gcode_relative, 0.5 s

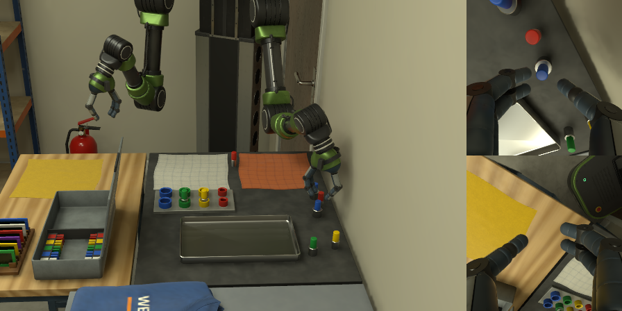R 440 -242 988, 0 0 -100, -86 51 0, 40, tips 0 -29 145, 12 28 146, -12 28 146. L 521 550 904, -1 -6 -100, 24 97 -6, 32, tips 0 25 145, 12 -24 146, -12 -24 147. Base. Camera 2124 862 1868, -83 -31 -46, -36 93 2

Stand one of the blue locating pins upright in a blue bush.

T1 G91 G1 X0.0 Y0.0 Z0.0 A0.0 B0.0 C0.0 S39.7
T2 G91 G1 X-0.9 Y-0.5 Z-16.3 A0.4 B0.2 C0.0 S25.9
T2 M100 (thumb) 0.0 -5.1 -1.0
T2 M100 (index) 0.0 4.1 -0.9
T2 M100 (middle) 0.0 4.1 -1.0
